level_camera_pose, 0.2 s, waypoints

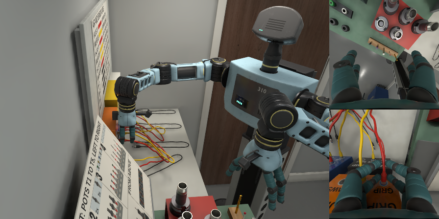R -116 577 770, -3 100 0, 17 0 -99, 8, tips 19 -13 130, 19 11 129, -19 13 130, -19 -15 130. L 256 472 458, 0 100 0, -60 0 80, 112, tips 19 66 131, 19 -66 131, -19 -66 131, -19 66 131. Base. Camera 1646, 3 49 87, 100 -5 0
R471644443497600500517500401008t500500500i500500500m500500500r500500500 L564618364500600500440500580112t500500500i500500500m500500500r500500500 B500500500

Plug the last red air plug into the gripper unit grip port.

R474641444497600500517500401027t500492502i500510502m500510501r500493501
